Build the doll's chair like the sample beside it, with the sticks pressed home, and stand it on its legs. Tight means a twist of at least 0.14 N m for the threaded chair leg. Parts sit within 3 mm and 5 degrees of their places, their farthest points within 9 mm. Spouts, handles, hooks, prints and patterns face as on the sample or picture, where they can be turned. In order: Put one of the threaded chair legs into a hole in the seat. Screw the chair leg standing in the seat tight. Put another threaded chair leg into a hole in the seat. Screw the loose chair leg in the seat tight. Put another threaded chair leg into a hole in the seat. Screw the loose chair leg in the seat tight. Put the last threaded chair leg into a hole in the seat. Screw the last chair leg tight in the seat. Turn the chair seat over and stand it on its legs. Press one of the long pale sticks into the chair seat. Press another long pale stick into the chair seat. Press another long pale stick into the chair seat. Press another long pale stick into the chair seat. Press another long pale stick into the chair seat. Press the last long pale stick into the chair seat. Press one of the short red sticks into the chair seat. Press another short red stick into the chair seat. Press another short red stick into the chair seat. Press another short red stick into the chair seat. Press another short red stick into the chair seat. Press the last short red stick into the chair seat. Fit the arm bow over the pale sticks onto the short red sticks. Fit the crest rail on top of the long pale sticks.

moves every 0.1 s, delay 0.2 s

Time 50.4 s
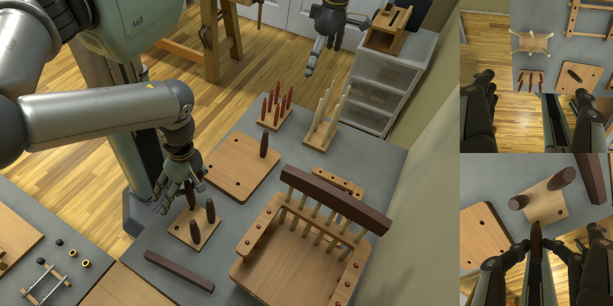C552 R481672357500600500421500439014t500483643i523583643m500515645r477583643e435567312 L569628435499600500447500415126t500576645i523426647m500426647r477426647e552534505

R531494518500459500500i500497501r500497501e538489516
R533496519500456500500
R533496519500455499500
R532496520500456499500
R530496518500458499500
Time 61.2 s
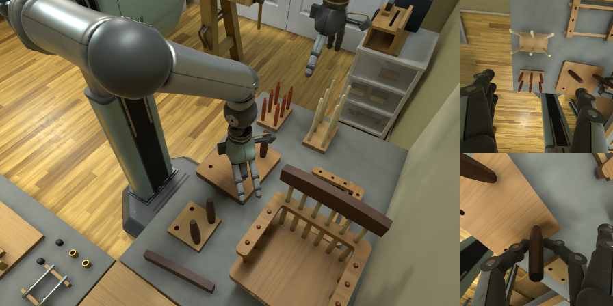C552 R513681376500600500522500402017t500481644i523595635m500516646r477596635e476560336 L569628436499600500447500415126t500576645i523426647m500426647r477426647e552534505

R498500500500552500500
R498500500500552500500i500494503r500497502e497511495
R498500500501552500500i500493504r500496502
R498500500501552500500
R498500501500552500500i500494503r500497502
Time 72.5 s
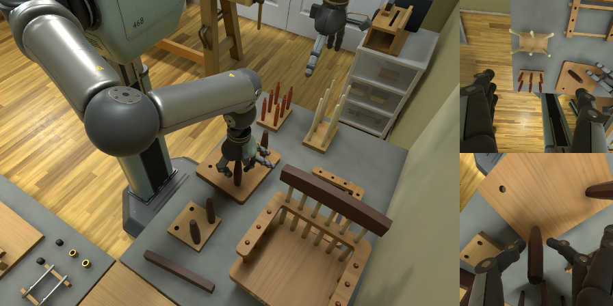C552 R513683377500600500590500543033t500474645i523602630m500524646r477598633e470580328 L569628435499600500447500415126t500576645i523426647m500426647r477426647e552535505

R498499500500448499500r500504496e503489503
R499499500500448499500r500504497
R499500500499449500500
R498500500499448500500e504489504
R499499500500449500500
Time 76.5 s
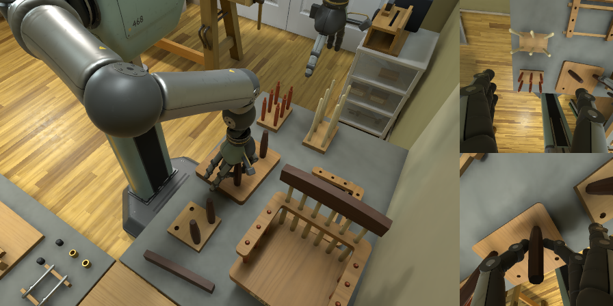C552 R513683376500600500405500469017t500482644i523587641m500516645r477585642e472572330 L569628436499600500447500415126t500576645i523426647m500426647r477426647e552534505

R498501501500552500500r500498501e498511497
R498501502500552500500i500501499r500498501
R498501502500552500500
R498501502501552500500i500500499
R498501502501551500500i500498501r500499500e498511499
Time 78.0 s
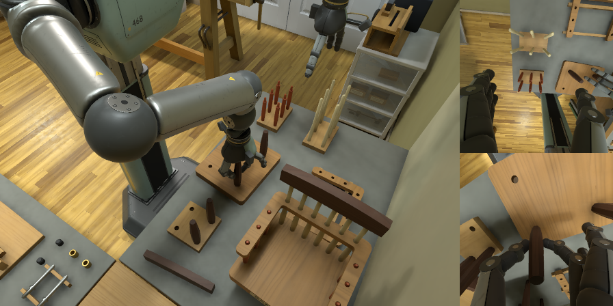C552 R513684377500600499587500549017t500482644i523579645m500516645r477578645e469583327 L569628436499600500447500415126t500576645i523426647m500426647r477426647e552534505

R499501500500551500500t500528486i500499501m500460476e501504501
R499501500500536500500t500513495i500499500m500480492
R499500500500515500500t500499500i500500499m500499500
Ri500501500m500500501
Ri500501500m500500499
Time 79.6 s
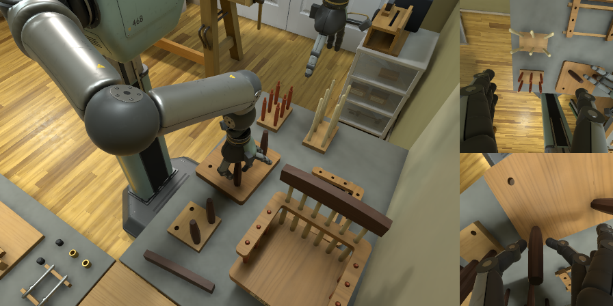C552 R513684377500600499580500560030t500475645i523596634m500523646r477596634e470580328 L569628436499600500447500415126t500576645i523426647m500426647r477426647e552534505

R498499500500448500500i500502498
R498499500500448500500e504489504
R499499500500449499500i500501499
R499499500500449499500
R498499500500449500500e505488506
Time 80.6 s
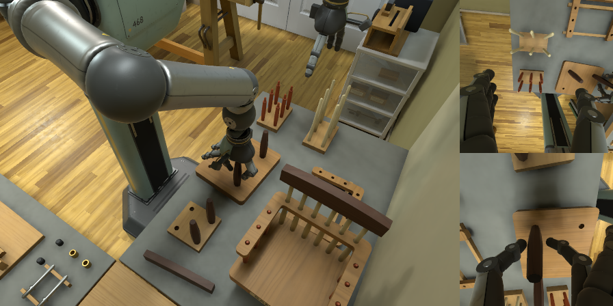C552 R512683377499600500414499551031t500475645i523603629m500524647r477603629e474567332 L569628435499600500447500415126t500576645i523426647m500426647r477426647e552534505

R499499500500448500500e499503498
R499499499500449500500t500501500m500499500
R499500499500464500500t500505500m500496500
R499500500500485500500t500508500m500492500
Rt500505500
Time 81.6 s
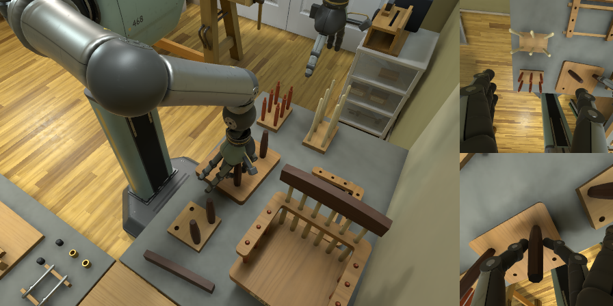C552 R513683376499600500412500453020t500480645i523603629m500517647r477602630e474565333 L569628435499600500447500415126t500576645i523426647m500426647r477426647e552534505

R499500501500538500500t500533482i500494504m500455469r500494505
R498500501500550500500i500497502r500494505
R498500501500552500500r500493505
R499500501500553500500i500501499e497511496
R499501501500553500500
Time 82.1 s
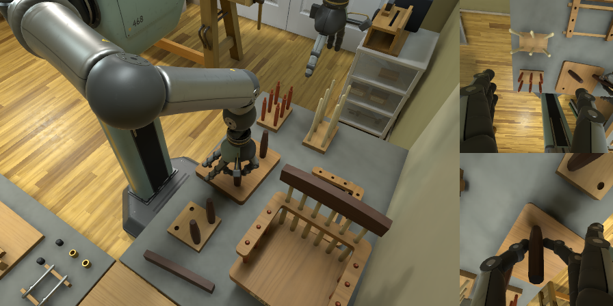C552 R513684377499600500400499499017t500482644i523588641m500516646r477594636e473570331 L569628435499600500447500415126t500576645i523426647m500426647r477426647e552534505

R499501501500552500500r500497502
R499501501500553500500
R499502501500553500500e498513497
R500502501500553500500
R500502501500554500500
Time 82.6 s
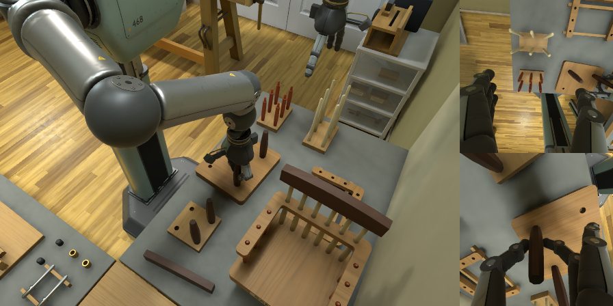C552 R513684377500600500453500588017t500482644i523584643m500516646r477587641e471576329 L569628435499600500447500415126t500576645i523426647m500426647r477426647e552534505

R500503501500553500500e497513498
R500503501500553500500
R500503500500553500500e499511500
R500504500500547500500
R500504500500539500500
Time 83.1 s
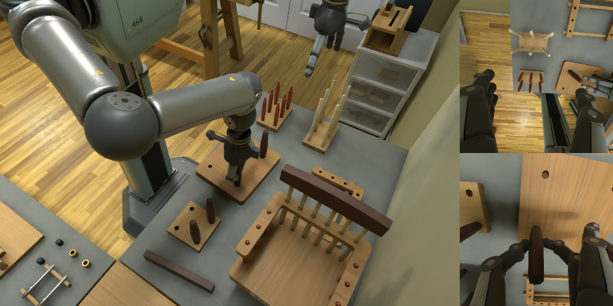C552 R513684376500600500550500587017t500482644i523584643m500516646r477587641e469583328 L569628435499600500447500415126t500576645i523426647m500426647r477426647e552534505

R500505500500531499500e501502501
R500505500500526499500e503496502
R500505500500517500500e503497502
hold
hold
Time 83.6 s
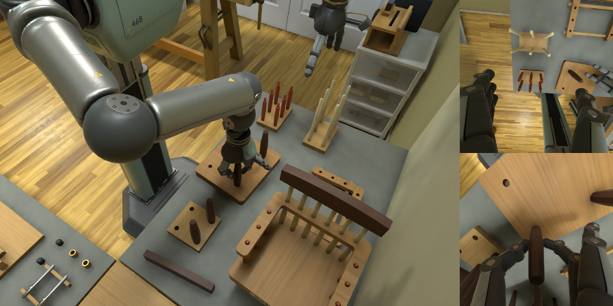C552 R513684376500600500591500541017t500482644i523584643m500517646r477587641e469584327 L569628436499600500447500415126t500576645i523426647m500426647r477426647e552534505

hold
R499505501500505500500
R499506501500509500500
R500506501501507500500
hold
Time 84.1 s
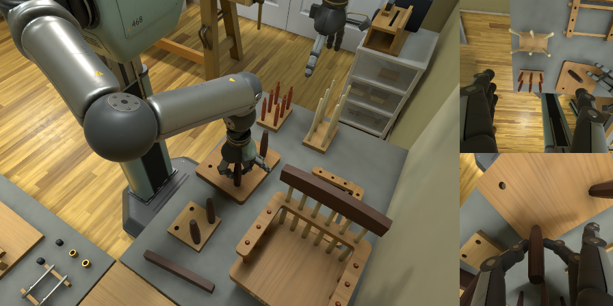C552 R513684376500600499594500534017t500482644i523584643m500517646r477587641e469583327 L569628435499600500447500415126t500576645i523426647m500426647r477426647e552534505

R500505502
hold
Rt500524488i500504498m500464479
R500503502t500509497i500501499m500486495
R500501502t500499500i500499500m500500501
hold
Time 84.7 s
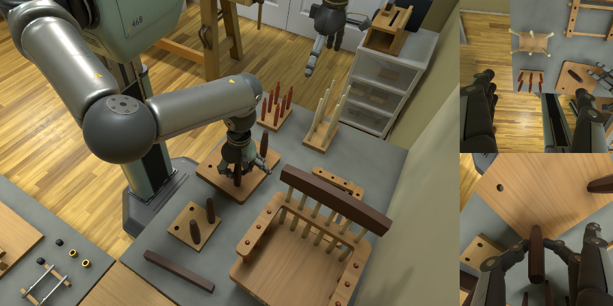C552 R513684376500600500595500530017t500482644i523585642m500517646r477587641e469584327 L569628435499600500447500415126t500576645i523426647m500426647r477426647e552534505

R499501502i500500501m500501500
Rt500500499i500502499
Rt500498500i500504498m500503499r500503498
Rt500496500m500505499
Rt500496500
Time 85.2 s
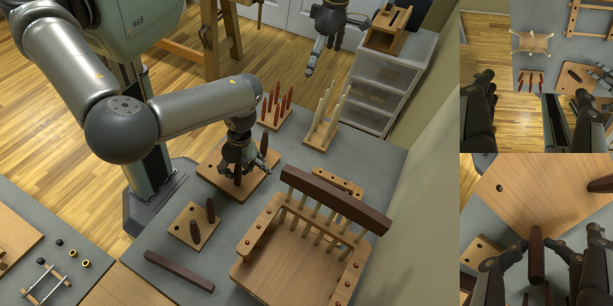C552 R513685376500600500595500530022t500479644i523585642m500519647r477587641e469584327 L569628435499600500447500415126t500576645i523426647m500426647r477426647e552534505

Rt500498500i500503498m500502500r500503498
R499498500t500498501i500509494m500502501r500508494
R499492500t500498501
R499484500i500508494r500507494
R499472499500497500500i500507494r500507494e501471500 Le501501498
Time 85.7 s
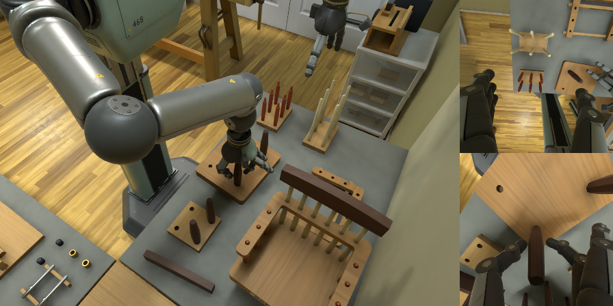C552 R513684376500600500595500530031t500475644i523592638m500524646r477594636e469584327 L569628435499600500447500415126t500576645i523426647m500426647r477426647e552534505

R497462497500493500500i500506495e498459499
R494461490499483500500e492456498
R489467481499471500500i500504496e482464492
R483479471500461500500r500501499e472477486
R477491462500455500500i500502498e464485482
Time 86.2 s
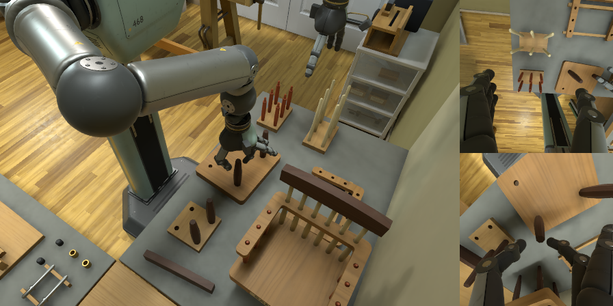C552 R512667373500600499588500548033t500474645i523601631m500525647r477602630e467568326 L569628436499600500447500415126t500576645i523426647m500426647r477426647e552534505

R474499458500452500500i500504496e462494482
R474502459500453500500i500504496e461503482
R473503459499452501500
R471503458499451500500
R472503461499453500500
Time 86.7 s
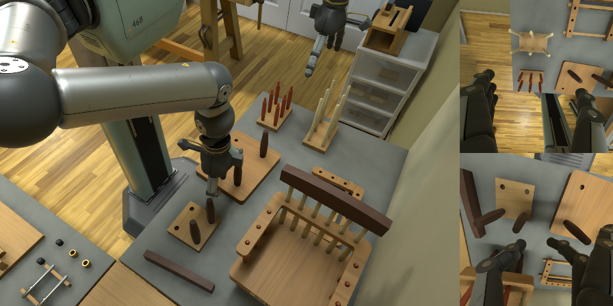C552 R499664352501600501521499598033t500474645i523600632m500525647r477603629e447561316 L569628435499600500447500415126t500576645i523426647m500426647r477426647e552534505

R472503464499456500500
R479502472499465500500e476499497
R486501483499477500500
R494499493499489500500
R498499499
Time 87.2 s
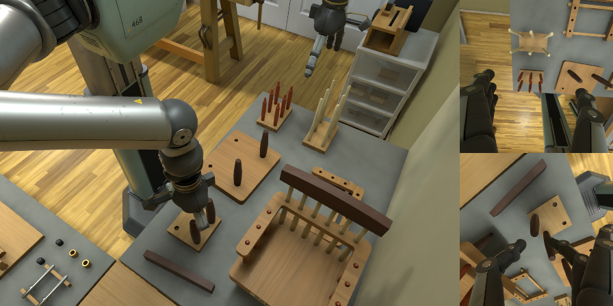C552 R487666335501600501450500587033t500474645i523600632m500525647r477603629e426561311 L569628435499600500447500415126t500576645i523426647m500426647r477426647e552535505

R499499501500499501500
hold
hold
hold
hold
R500500501
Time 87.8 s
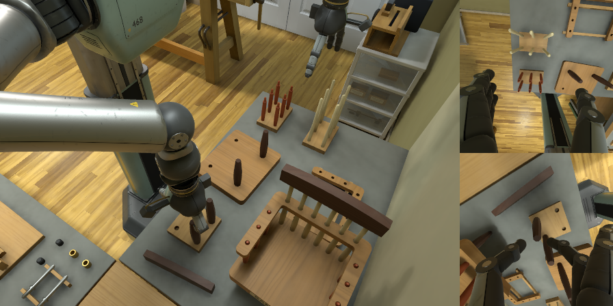C552 R485666332500600501442499581033t500474645i523600632m500525647r477603629e424561311 L569628435499600500447500415126t500576645i523426647m500426647r477426647e552535505

R500500502
hold
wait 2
R499502501
R499507501e501509498
R499513501499501500500e502516497
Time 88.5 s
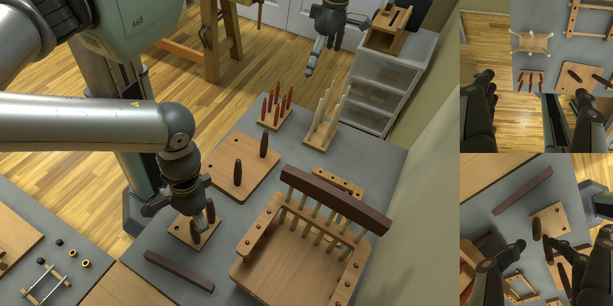C552 R486666333500600501442499581033t500474645i523600632m500525647r477603629e424561311 L569628435499600500447500415126t500576645i523426647m500426647r477426647e552535505

R499518501e503515497
R499520501e507511499
R499518501t500502500i500503497m500498500e505512499
R499514502t500505500m500494500
R499509501t500508500m500491500
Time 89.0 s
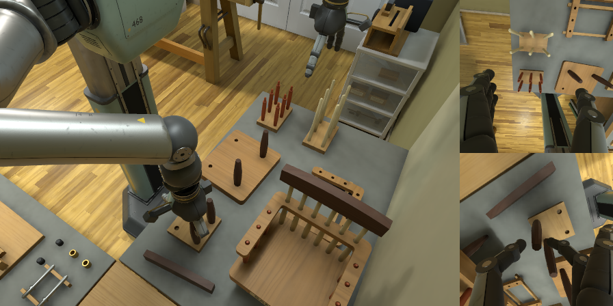C552 R485674333500600500442500582033t500474645i523600632m500525647r477603629e426567310 L569628435499600500447500415126t500576645i523426647m500426647r477426647e552534505

Rt500511500m500490500
R498501501500500499500t500504499i500503497m500494498r500499501
R499499501t500514494i500501499m500478490r500496504
Rt500525487i500499501m500462477r500494505
Rt500531482i500496503m500456469r500494505
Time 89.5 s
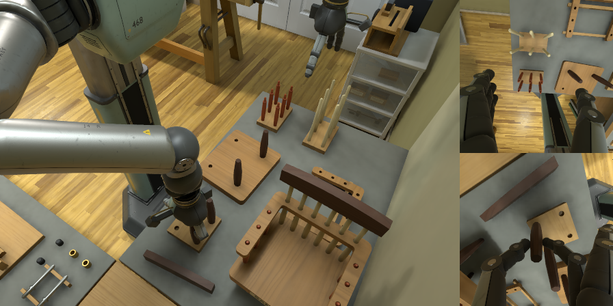C552 R485679333500600500442500582018t500482645i523599633m500517647r477602629e426571310 L569628435499600500447500415126t500576645i523426647m500426647r477426647e552535505

Ri500495504r500494505
R500498501t500531483i500494504m500456469r500494505
R499496501t500530483i500494504r500493505
R499492501
R499483501i500495503
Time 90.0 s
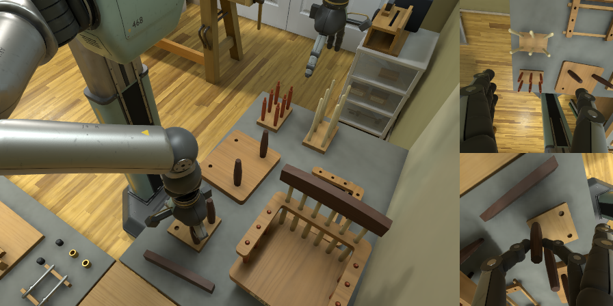C552 R485679333500600500442500582014t500483644i523593637m500515646r477595636e426571310 L569628435499600500447500415126t500576645i523426647m500426647r477426647e552535505

R500474501i500495503r500497502
R500463501i500495503r500496502
R499456501
R499455502500498500500e495478504
R500458505500494501500i500498501r500496502e500474505
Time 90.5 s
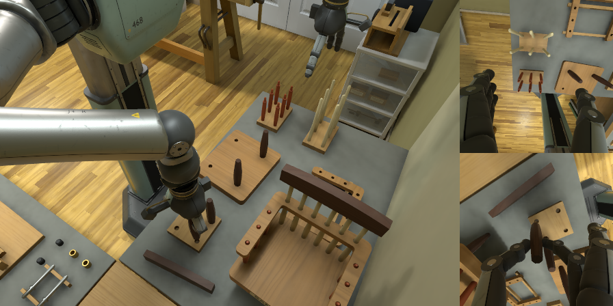C552 R485668333501600500442501582014t500483644i523585642m500515646r477587641e422566310 L569628435499600500447500415126t500576645i523426647m500426647r477426647e552535505

R501470513500484501500e506475506
R502483520500473500500r500496502e509483505
R502496527500463500500e515491504
R502505532500455500500i500499500r500497501e520496503
R502509535500452500500e525497504
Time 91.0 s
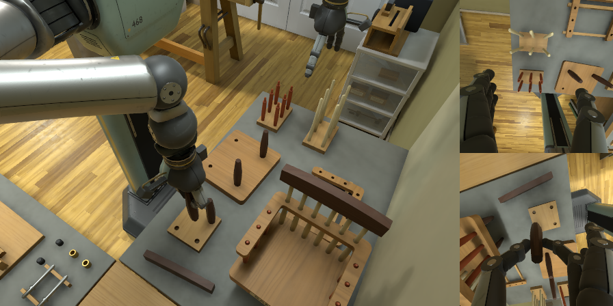C552 R486649338501600500424501565014t500484644i523582643m500515646r477582643e421555312 L569628435499600500447500415126t500576645i523426647m500426647r477426647e552535505

R502509535500451500500i500498500r500497501e527497505
R503509535500451500500i500497501e528500505
R503509535500451500500e529504505
R502509536500451500500e531503507
R502509535500451500500e532502509
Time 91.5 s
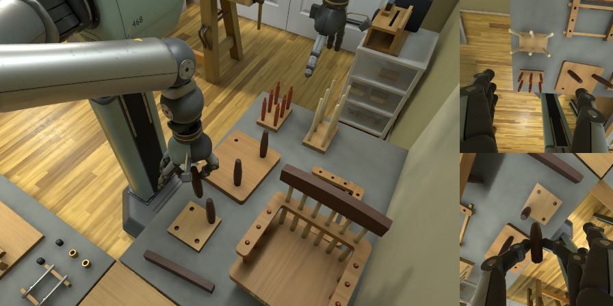C552 R487653354500600500400500491014t500484644i523580644m500515646r477578645e434553315 L569628435499600500447500415126t500576645i523426647m500426647r477426647e552534505

R502509535500451499500e532500512
R502509535501451500500e533501514
R502508534500452500500e534501516
R502509535500452500500e535502518
R501509534500453500500e533501519
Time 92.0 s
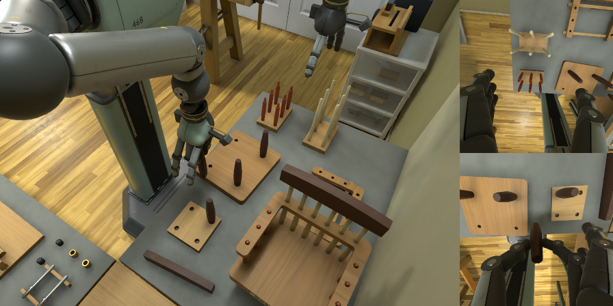C552 R489659374500600500457500410014t500484644i523579645m500515646r477578645e452553321 L569628435499600500447500415126t500576645i523426647m500426647r477426647e552535505

R502507531501457499500
R501505522501468499500
R500504514500479500500
R499501506500490500500
hold
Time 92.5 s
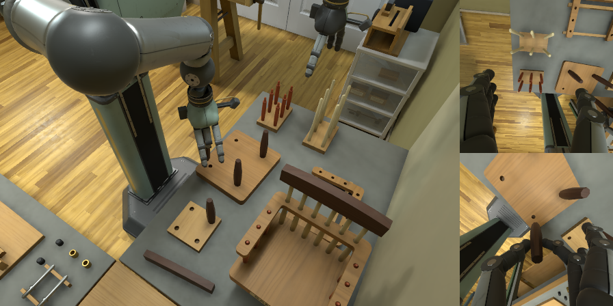C552 R490663390500600500531501405014t500484644i523579645m500515646r477578645e469554331 L569628436499600500447500415126t500576645i523426647m500426647r477426647e552535505

hold
hold
hold
hold
R498500500
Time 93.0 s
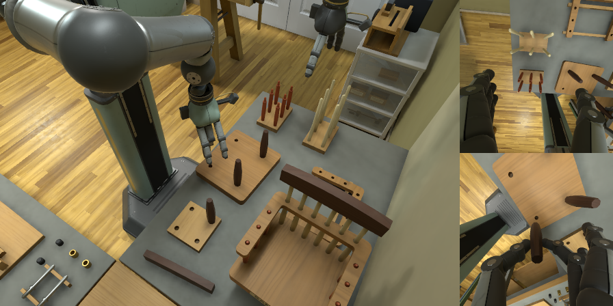C552 R490664392500600500544501410014t500484644i523579645m500515646r477578645e471555333 L569628435499600500447500415126t500576645i523426647m500426647r477426647e552535505

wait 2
R499499500
hold
R500503500
R501510501499500499500
R502515502498500499500
R503516502498500499500
R503513502
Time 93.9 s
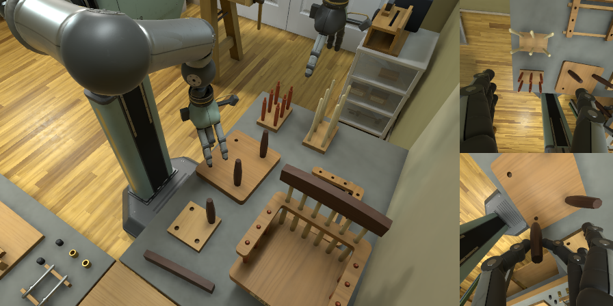C552 R490666392500600500544500410014t500484644i523579645m500515646r477578645e472556333 L569628435499600500447500415126t500576645i523426647m500426647r477426647e552535505

R500509501
R499506500
R498505500
R498505500
R499505500
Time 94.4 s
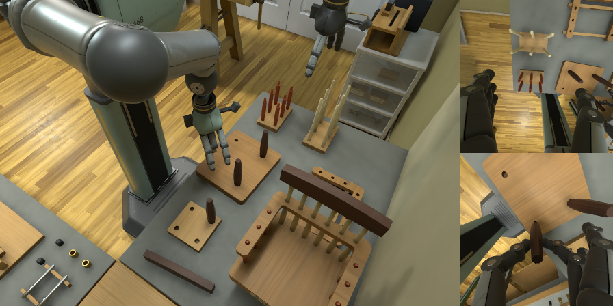C552 R492673393501600498544498410014t500484644i523579645m500515646r477578645e475561335 L569628436499600500447500415126t500576645i523426647m500426647r477426647e552535505

R499504500
hold
hold
R499501500500522500500e501502501
R499501500500544500500
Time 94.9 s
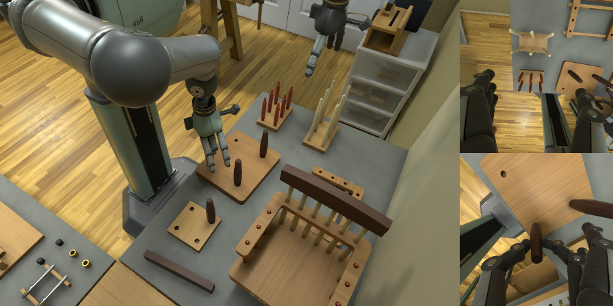C552 R492675393501600498544498410014t500484644i523579645m500515646r477578645e476563335 L569628436499600500447500415126t500576645i523426647m500426647r477426647e552535505

R498501499500552500500
R498501499500552500500
R498501500500553500500e499507497
R498501500501553500500
R498502500501553500500
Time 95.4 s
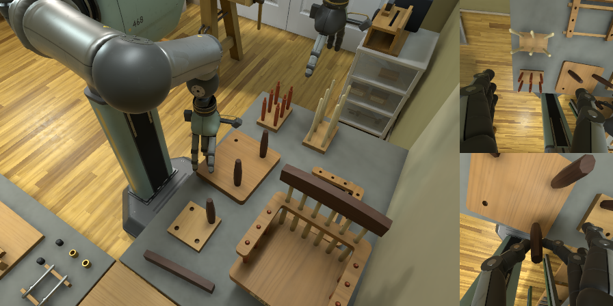C552 R492675393500600497475497403014t500484644i523579645m500515646r477578645e476566334 L569628436499600500447500415126t500576645i523426647m500426647r477426647e552535505

R498501500500553501500
R498501500500553501500e497508496
R498502500500552500500
R497501501501553500500
R497501501501553500500e494509494
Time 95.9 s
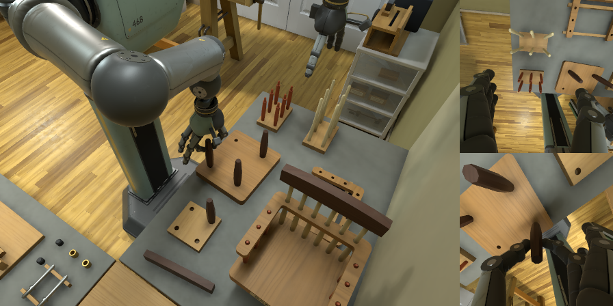C552 R492675393498600499405497468014t500484643i523579645m500515646r477578645e474570332 L569628435499600500447500415126t500576645i523426647m500426647r477426647e552535505

R498502501500552500500
R498502501500552500500
R498501501501552500500e495506496
R498501501501553500500
R498502501501553501500
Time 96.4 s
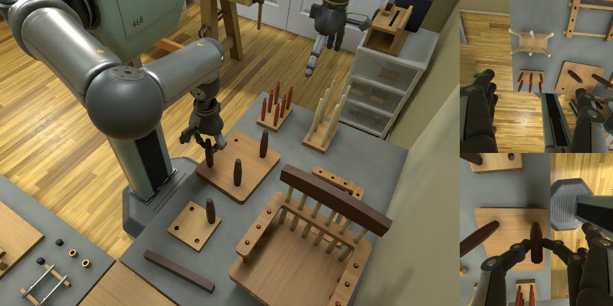C552 R491675393498600501421498561014t500484643i523579645m500515646r477578645e472574330 L569628435499600500447500415126t500576645i523426647m500426647r477426647e552535505

R498502501501553501500e498506498 Le501502498
R499501501500553500500e502494502 Le501502499
R499501501500554500500
R499502501500552500500e500504500 Le501501498
R499502501501553500500
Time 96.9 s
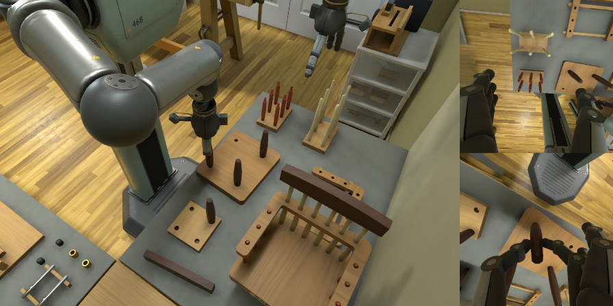C552 R491676393500600503498497600014t500484643i523579645m500515646r477578645e471575329 L569628435499600500447500415126t500576645i523426647m500426647r477426647e552535505

R499502501501553500500e501503501
R500502501501553500500e504493504
R500502501500553500500
R500501500500549501500t500523489m500464479e503502503
R500501500500531500500t500508497m500486495
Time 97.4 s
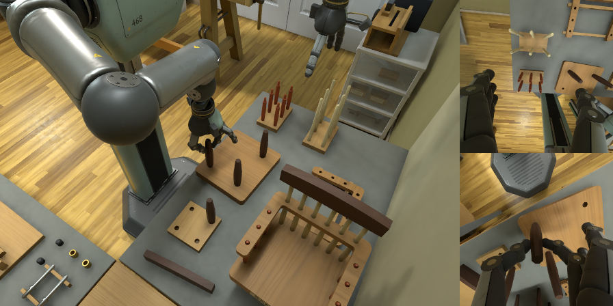C552 R491676393502600501583497556013t500484643i523579645m500515646r477578645e471574329 L569628435499600500447500415126t500576645i523426647m500426647r477426647e553535505

R500500500t500499500m500499500
R499500500500502500500m500501500
hold
Rt500500499m500500499
Rt500498500m500502500
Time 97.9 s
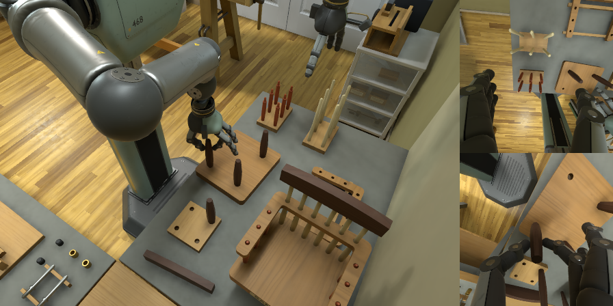C552 R491676393502600500600498503018t500481644i523579645m500517646r477578645e472574330 L569628435499600500447500415126t500576645i523426647m500426647r477426647e553535505

Rt500494500i500508496m500506500r500508496
Rt500492501i500514492m500507500r500516491
R499500500500492500500t500494501i500514492m500505500r500517490
R499501501500472500500t500498501i500513491r500515490
R499501501500455500500i500510492r500510493
R499501500500450500500i500508494r500507495e500495501
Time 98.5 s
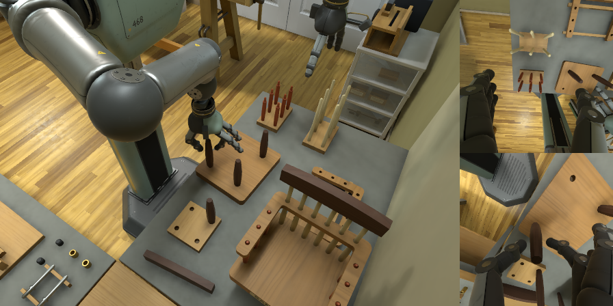C552 R492676393502600500600498508031t500475644i523590638m500524646r477591638e472574330 L569628435499600500447500415126t500576645i523426647m500426647r477426647e553535505

R499501500500448500500i500505496
R498502500500448500500i500503498
R498502500500449500500r500502498e501494501
R499501500499448499500
R499501501499448499500
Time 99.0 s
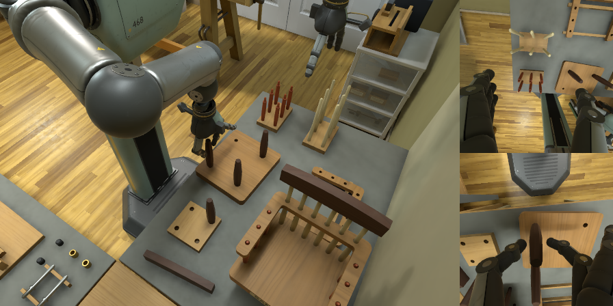C552 R491677393500600502546498589032t500475645i523603629m500524646r477601631e472573330 L569628436499600500447500415126t500576645i523426647m500426647r477426647e552535505

R498502501500448500500
R498502500500449500500e503494504
R499501499499448499500
R499501500499448499500
R498502501500449500500e504495505
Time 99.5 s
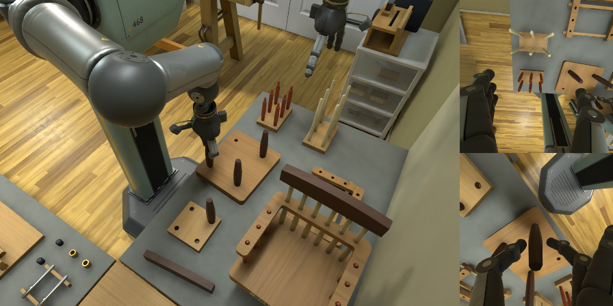C552 R491678393499600501451499587032t500475645i523603629m500524646r477601631e474569332 L569628435499600500447500415126t500576645i523426647m500426647r477426647e553535505

R498502500500449500500
R499501499500448499500
R499501499500448499500e503493505
R499501500499448499500
R499501500500448499500
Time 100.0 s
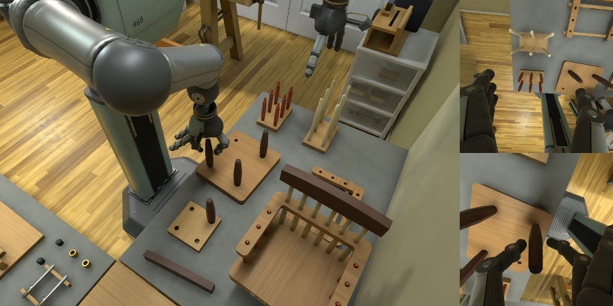C552 R491679393499600500400499508032t500475645i523603629m500524646r477601631e476566334 L569628436499600500447500415126t500576645i523426647m500426647r477426647e552535505

R499502500500449500500e503493504
R499502500500448500500
R499501500500448499500
R499501500500449499500
R499501500500448499500e499503499
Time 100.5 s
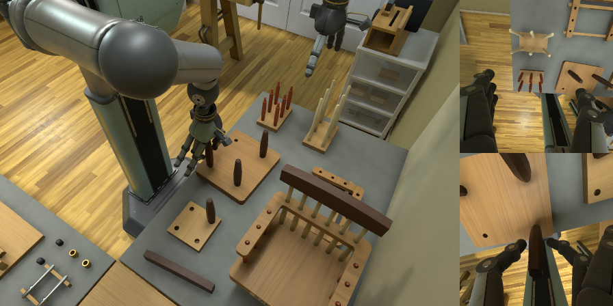C552 R491680393499600500431499428032t500475645i523603629m500524646r477601631e478562338 L569628435499600500447500415126t500576645i523426647m500426647r477426647e553535505

R499502500500457500500t500502500m500498500r500502498
R499501499500477500500t500506500m500495500
R500500500t500509500m500492500
R499500500t500505500m500490500
Rt500501499m500498499r500502498
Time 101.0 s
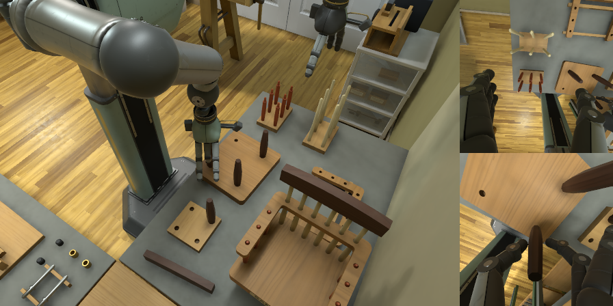C552 R491681393500600500502500400028t500477645i523603629m500522646r477600631e478562338 L569628435499600500447500415126t500576645i523426647m500426647r477426647e552535505

Rt500512495i500498502m500483493r500500499
Rt500525488i500495504m500467481r500498502
R499500500500508500500t500532483i500492506m500458472r500495504
R498500500500528500500i500494505r500495504
R498500500500545500500t500532483i500494505m500458472r500494504
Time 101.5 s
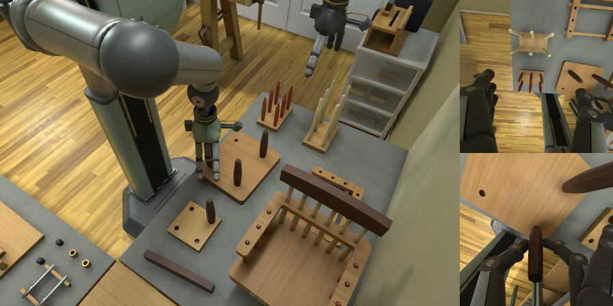C552 R492682393500600500501500400018t500481644i523599632m500516645r477597634e478562338 L569628436499600500447500415126t500576645i523426647m500426647r477426647e553535505

R498500500500551500500i500493505r500495503
R498500500500553500500i500494504r500496503
R498500500500552500500t500531483m500457472r500494504
R498501500501551500500i500496503e496509495
R498501500501552500500i500495503r500498501
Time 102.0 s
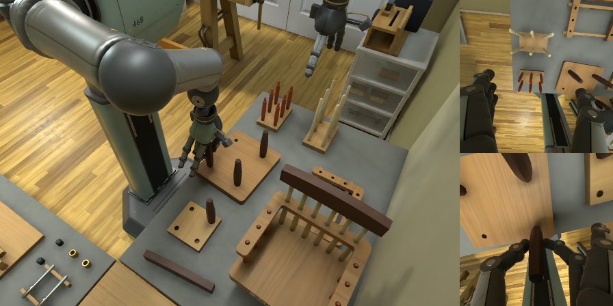C552 R491682393500600500425500434017t500482644i523589640m500517645r477590639e477567336 L569628436499600500447500415126t500576645i523426647m500426647r477426647e552535505

R497501500500551500500i500497502r500499500
R498501501500551500500i500500499r500499500e498510497
R498501501500552500500i500500499r500497501
R498501501501552500500i500499501r500496502e498508498
R498501501501552500500i500495503r500495502
